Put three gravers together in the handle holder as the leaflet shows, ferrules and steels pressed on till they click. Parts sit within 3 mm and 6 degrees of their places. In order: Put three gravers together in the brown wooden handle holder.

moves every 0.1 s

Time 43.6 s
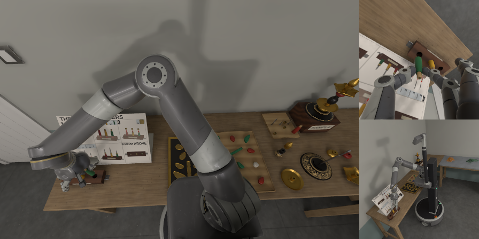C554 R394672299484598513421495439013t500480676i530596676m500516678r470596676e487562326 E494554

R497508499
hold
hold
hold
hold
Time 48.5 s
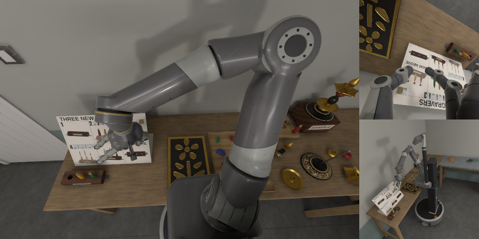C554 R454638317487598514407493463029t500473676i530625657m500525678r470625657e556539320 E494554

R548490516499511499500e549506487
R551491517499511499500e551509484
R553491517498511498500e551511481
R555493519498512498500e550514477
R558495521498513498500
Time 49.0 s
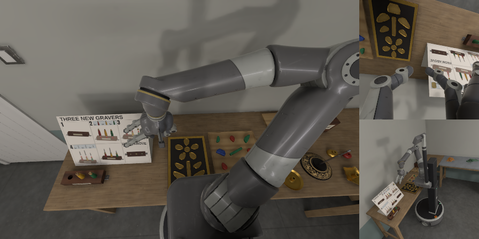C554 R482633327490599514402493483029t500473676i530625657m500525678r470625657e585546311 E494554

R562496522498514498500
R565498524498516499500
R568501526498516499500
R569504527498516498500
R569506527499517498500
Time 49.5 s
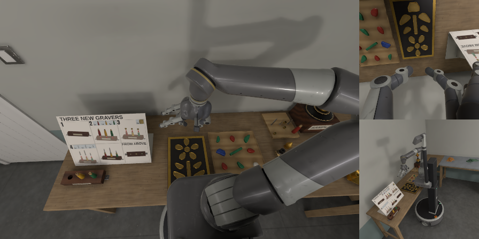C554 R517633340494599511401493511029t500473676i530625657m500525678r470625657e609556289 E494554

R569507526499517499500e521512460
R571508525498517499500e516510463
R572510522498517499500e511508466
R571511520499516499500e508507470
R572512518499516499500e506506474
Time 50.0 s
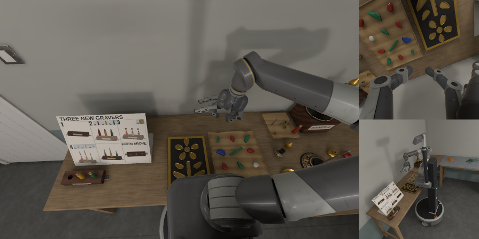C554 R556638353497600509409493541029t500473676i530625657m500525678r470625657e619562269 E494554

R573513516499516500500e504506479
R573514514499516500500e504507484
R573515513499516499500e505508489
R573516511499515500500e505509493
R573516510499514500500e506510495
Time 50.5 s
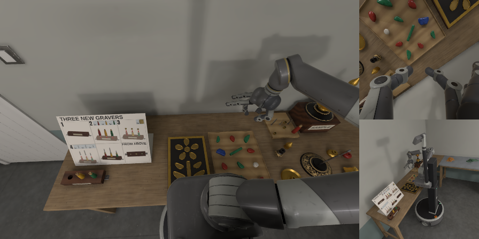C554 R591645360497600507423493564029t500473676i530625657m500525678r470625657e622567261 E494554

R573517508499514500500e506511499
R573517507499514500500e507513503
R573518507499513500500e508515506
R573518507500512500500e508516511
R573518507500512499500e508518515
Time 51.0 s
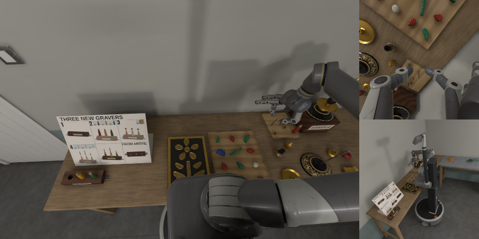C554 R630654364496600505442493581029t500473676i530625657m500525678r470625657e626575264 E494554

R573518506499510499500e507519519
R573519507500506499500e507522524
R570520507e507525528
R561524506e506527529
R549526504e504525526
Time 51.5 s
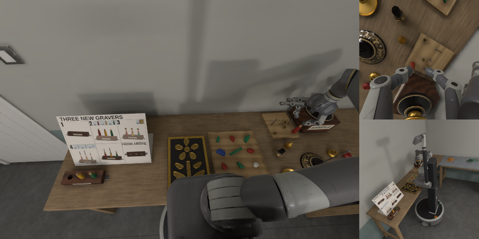C554 R672665369495600505452493587029t500473676i530625657m500525678r470625657e629587278 E494554

R529524502e503519516
R513518501e503513507
R505510500
R502505500
hold
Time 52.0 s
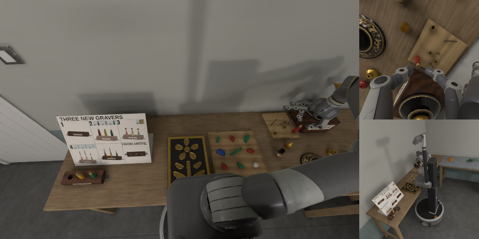C554 R680673369497600505452494587029t500473676i530625657m500525678r470625657e630594282 E494554

hold
hold
hold
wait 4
R500507500
R500514500
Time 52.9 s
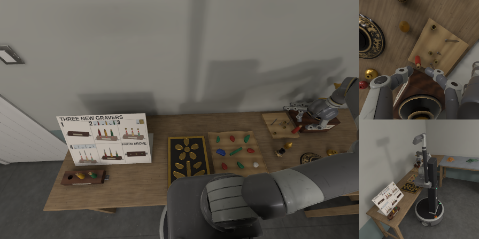C554 R680674369497600506452494587029t500473676i530625657m500525678r470625657e630594282 E494554

R500520500
R500522500
R499519500
R500513500
R500506499
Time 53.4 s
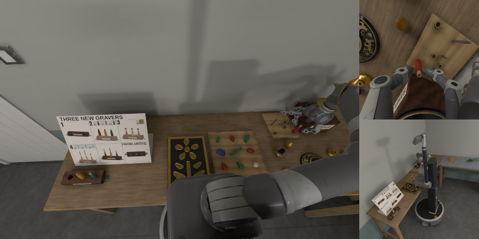C554 R680684369497600505452494587029t500473676i530625657m500525678r470625657e631599283 E494554

hold
hold
hold
Rt500505500m500494500
hold
Rt500505500m500494500
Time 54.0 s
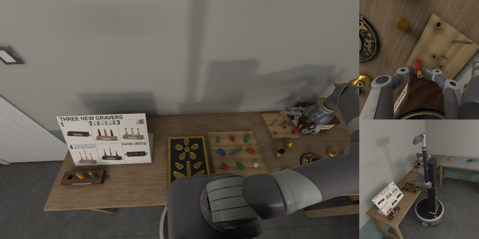C554 R680685369497600506452494587021t500476676i530625657m500521679r470625657e631599282 E494554

Rt500505500m500494499
Rt500505500m500494500
Rt500505500m500494500
Rt500501500m500497499
Rt500503498i500496503m500493496r500496503
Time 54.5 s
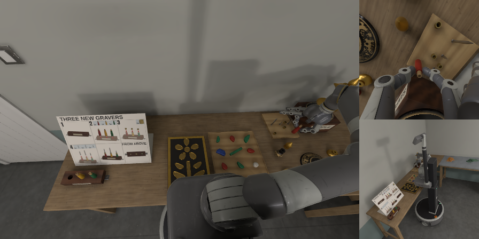C554 R680684369497600506452494587014t500480676i530625657m500517679r470625657e631599282 E494554

Rt500506497i500493506m500488494r500493506
Rt500507497i500493506r500493506
R498494500t500508497i500492506m500489496r500492506
R495483500i500492506r500492506e499491496
R481475498i500492506r500492506e500484489
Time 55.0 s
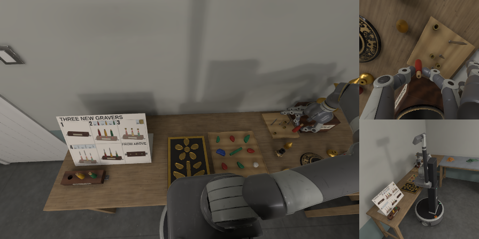C554 R679681369497600506452494587013t500480676i530615665m500516678r470615665e631597281 E494554

R460473496i500492505r500492505e499477477
R443476495i500492505r500492505e498475471
R433481494i500492505r500492505e496475472
R428485493499498501500i500492505r500492505e495478476
R425486493499495501500i500492504r500492504e495482481
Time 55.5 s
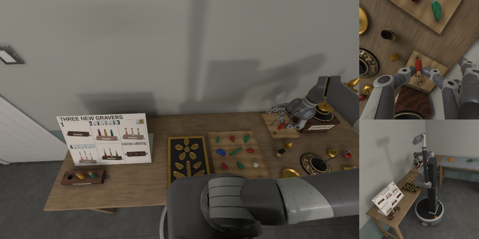C554 R645669366498600505450495586013t500480675i530602673m500516678r470602673e629584267 E494554

R424485493500492501500e494483486
R423486492500490502500i500496502r500496502e494485491
R423486493499488502500i500496502r500496502e495488497
R423486493499487502500e495488502
R423486492499486501500e495488506
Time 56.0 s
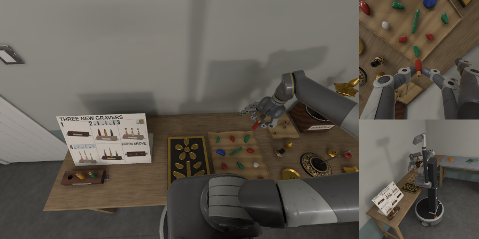C554 R603661361497600505433495574013t500480675i530595676m500516678r470595676e626575263 E494554

R423486490500485501500e495490510
R424487489500485502500e496493514
R424488487499484502500e496493520
R424488485499484501500e495494525
R424489482500484501500e494495529
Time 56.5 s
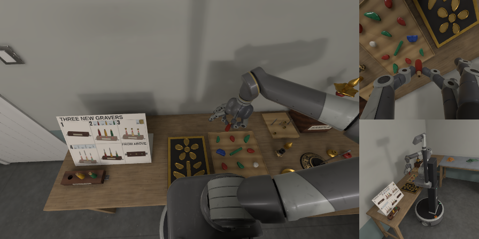C554 R561654353496600503414495551013t500480675i530595677m500516678r470595677e623570272 E494554

R424490479500484502500e491495534
R425491477499483502500e489495540
R426492475499483502500e485496545
R427493472500483501500e480496550
R429494471500483501500e474495553
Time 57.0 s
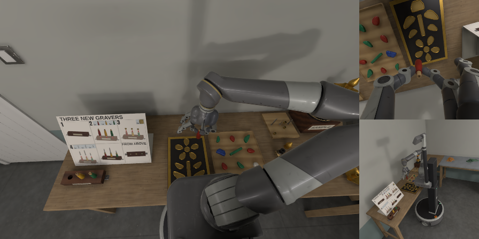C554 R521650339496600502403496522013t500480675i530595677m500516678r470595677e614565294 E494554

R433495472499484502500e468494553
R436496474499485502500e463493552
R439497476499486502500e457493549
R441498478499486502500e451488541
R442499480499487502500e446483532
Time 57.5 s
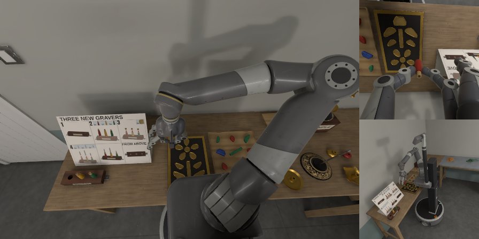C554 R488649325495600500400495495013t500480675i530595677m500516678r470595677e591559321 E494554

R443500482499487502500e440472518
R443500483500487502500e436463503
R446500484500489502500e436463492
R448500486499490502500e440470489
R449500489500489502500e446485497
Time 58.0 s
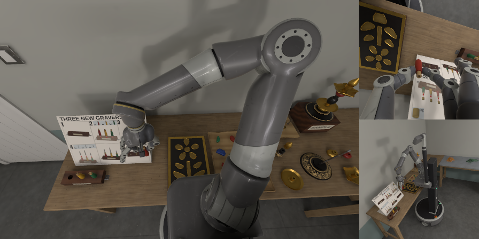C554 R460650317496600498404495474013t500480675i530594677m500516678r470595677e556541323 E494554

R449501490500490502500
R449502490500490502500
R450503490500490502500
R448503489500490501500
R444504490500490501500e448518512
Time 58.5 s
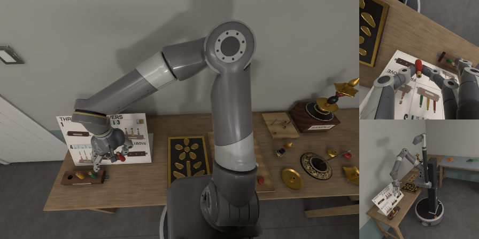C554 R432651311496600497410495456013t500480675i530594677m500516678r470594677e528544328 E494554

R441505490500490502500e447522510
R439505490500489502500e445523505
R435505489500489501500e441525499
R431506488500489501500e439528493
R428507488500489501500e438531486
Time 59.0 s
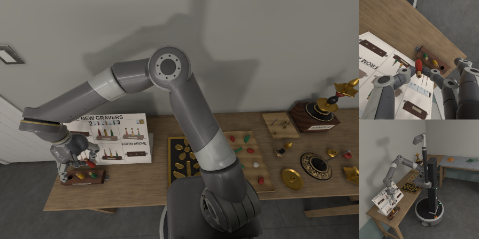C554 R397655305497600495421494439013t500480675i530594677m500516678r470594677e496557329 E494554

R429508488501492502500e439533481
R433511488e443533476
R439516489e448535473
R450527492e457537477
R463535494
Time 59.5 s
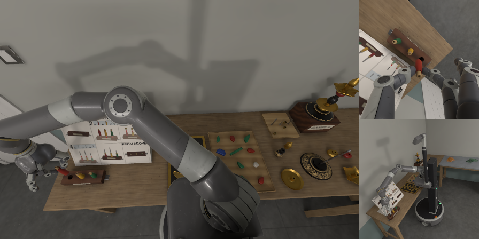C554 R365665299497600495424495435013t500480675i530594677m500516678r470594677e466577316 E494554

R480531498
R493522500
R499511501
R500504501500500501500
hold
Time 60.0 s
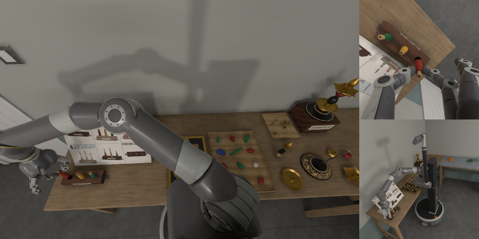C554 R361674298496600496424494435013t500480675i530594677m500516678r470594677e461585313 E494554

hold
R500499500
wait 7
R500509500
R500518500
R500519500
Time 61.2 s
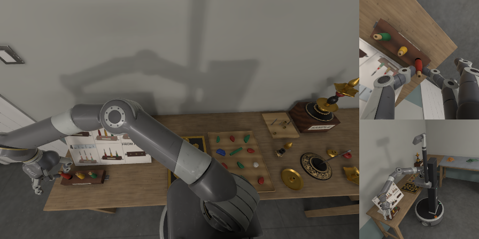C554 R361679298496600496424494435013t500480675i530594677m500516678r470594677e460586314 E494554

R501515500
R501512500
R500512501
R500512501t500508497m500490497
R500511500
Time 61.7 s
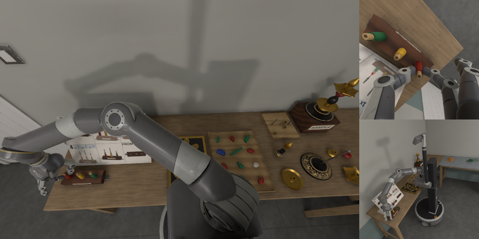C554 R361685299496600496424494435013t500480675i530594677m500516678r470594677e459590314 E494554

R501506499
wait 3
Rt500504499m500494498
Rt500501500m500499500
Rt500498500m500501500
Rt500497500m500503500
Rt500496500m500504500
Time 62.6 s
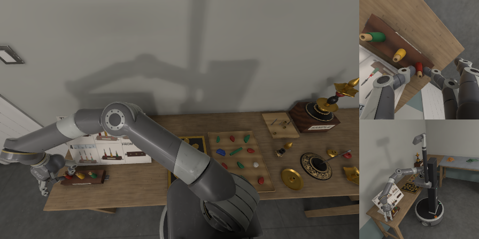C554 R361687298495600496424494435017t500478675i530594677m500519678r470594677e459591314 E494554

Rt500494500i500509496m500507500r500509496
Rt500496500i500517491m500505500r500517491
Ri500523486r500523486
Ri500519487r500519487
Ri500512491r500512491
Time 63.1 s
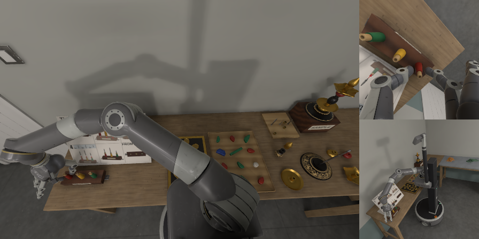C554 R361687298495600496424494435027t500474676i530618663m500524678r470618663e459591314 E494554

R500493501i500508493r500508493e501500502
R500481501i500505495r500505495
R505466501
R512451502
R526447505
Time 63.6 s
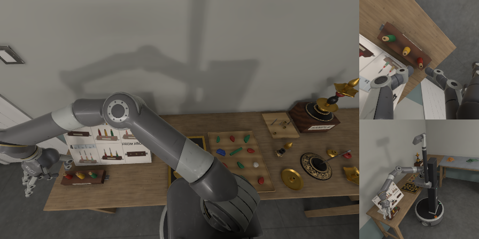C554 R365670299495600496425493435027t500474676i530624657m500524678r470624657e463582315 E494554

R543454509e540458521
R558469513500501499500i500501500r500501500e551461528
R567484515500503499500e557465528
R571493515499504499500e560469524
R572497515499505498500e560472518
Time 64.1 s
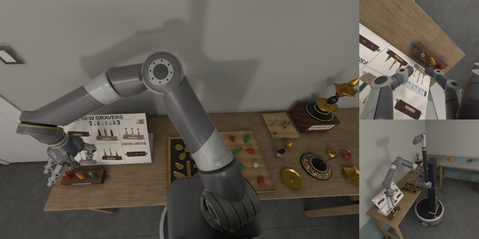C554 R398657307494600497422493438027t500474675i530625657m500524678r470625657e491561329 E494554

R571497515499506498500e560475512
R569498515499507499500e560477507
R566498514499507499500e558479502
R563498513499506498500e555482498
R560498513499506498500e553482492
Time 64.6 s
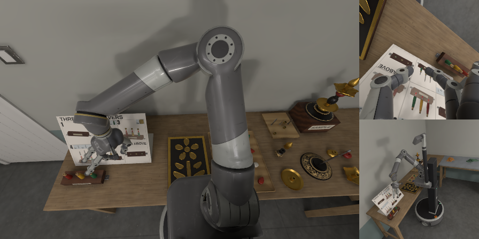C554 R434656314494600497415493448027t500474675i530625657m500524678r470625657e525548331 E494554

R559499514500506499500e548472475
R559499514500506499500e540462455
R555499513499506498500e530462447
R550499513499506499500e521469448
R547500513500506499500e515474450
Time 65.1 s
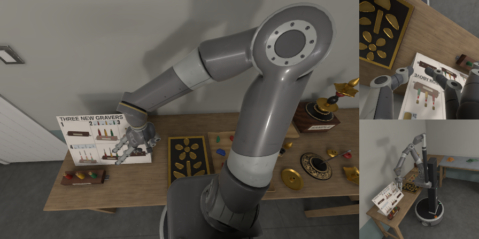C554 R464656322494600498410493458027t500474676i530625657m500524678r470625657e546530309 E494554

R544500512500505499500e509480454
R539500512500505499500e503484459
R536500512500504499500e505490469
R536500511499504499500e508494477
R538501512499505499500e512497482
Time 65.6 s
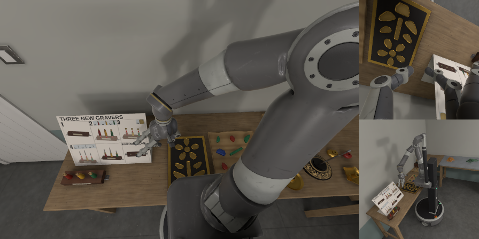C554 R485656329494600498406494466027t500474676i530625657m500524678r470625657e551523289 E494554

R539501513500505499500e517499486
R540501513500505499500e520501489
R545502515500505499500e523502490
R555503521500507499500e526504490
R564503525500508499500e527505489
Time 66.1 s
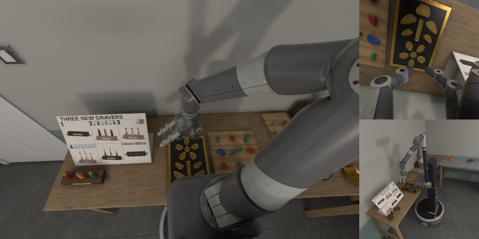C554 R512657338494600498403493477027t500474675i530625657m500524678r470625657e564524283 E494554

R568504526500508499500e525505491
R568506525501508499500
R567507524501508498500
R568508522500508498500
R568509520500508499500
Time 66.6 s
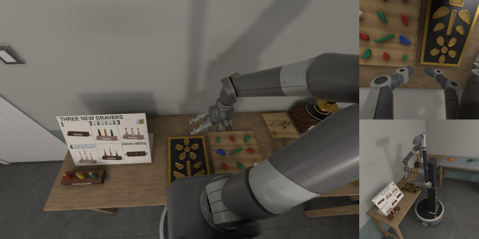C554 R549660351493600499401493491027t500474676i530625657m500524678r470625657e579529280 E494554

R569510518501508499500
R570511516501508498500
R569512515500508498500
R570513514500507498500e528520503
R570514512500507498500e528522502
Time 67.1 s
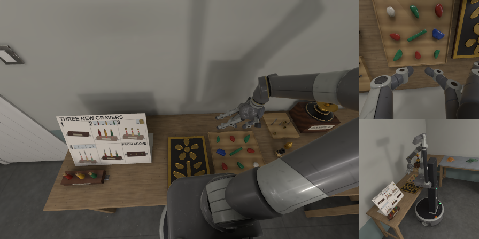C554 R587667359494600500400494505027t500474676i530625657m500524678r470625657e594538280 E494554

R570515509500507498500e526522503
R570516508500506498500
R570516508500506499500
R570517508501505499500
R569518508e525531506
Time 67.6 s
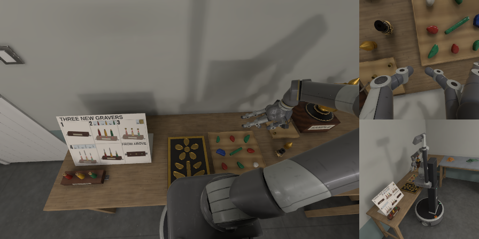C554 R625676363493600501401493516027t500474676i530625657m500524678r470625657e609552281 E494554

R566520507e524534509
R558523506e521533511
R544524506500500498500e516529511
R525522504
R510516502
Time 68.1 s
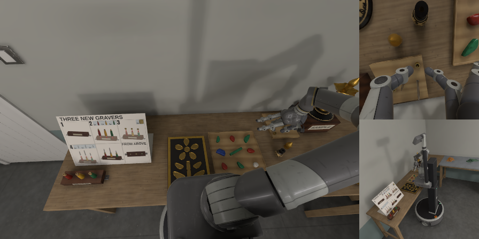C554 R649688365494600500401494516027t500474676i530625657m500524678r470625657e620569286 E494554

R502508502
hold
hold
R500500501
hold
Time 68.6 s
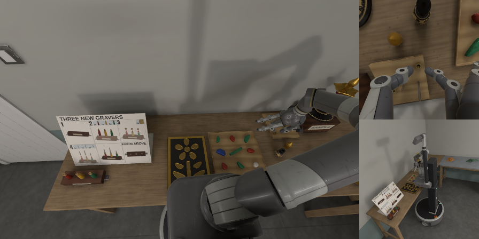C554 R649689366495600501401495516027t500474676i530625657m500524678r470625657e620570287 E494554

R500500500
hold
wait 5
R500508500
R500515500
R500515501
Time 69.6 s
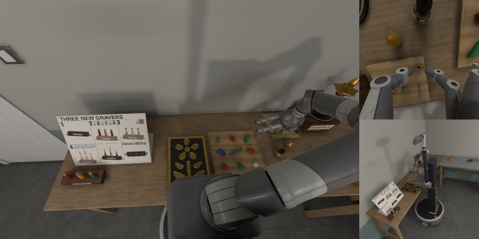C554 R650691366495600501401495516027t500474676i530625657m500524678r470625657e621572288 E494554

R500510501
hold
hold
hold
Rt500504501m500494500
hold
